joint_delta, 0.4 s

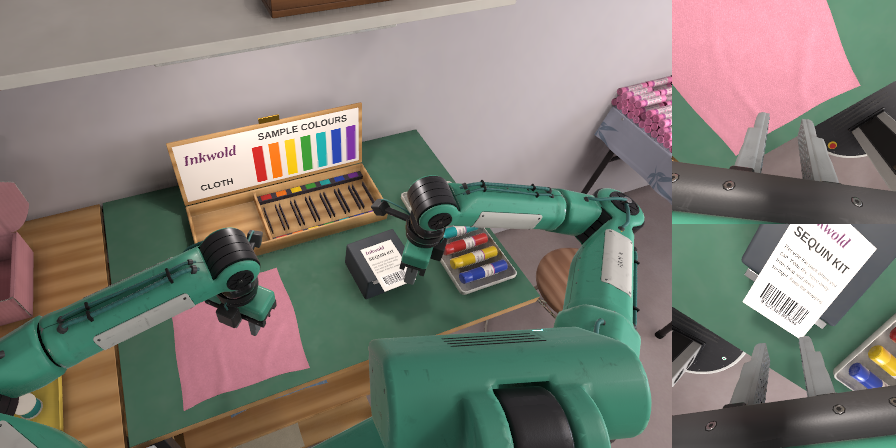R joints 73 57 -65 133 90 -104 31, 418 -235 126, 0 -1 -100, 69 -73 0, 28. L joints 89 37 -82 124 93 -96 38, 442 107 139, 0 0 -100, -76 -65 0, 28. Torso joints 527. Camera 42 160 913, 54 -31 -78, -44 -90 4

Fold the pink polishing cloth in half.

R598307378489510546523500 L480625505569493504246500
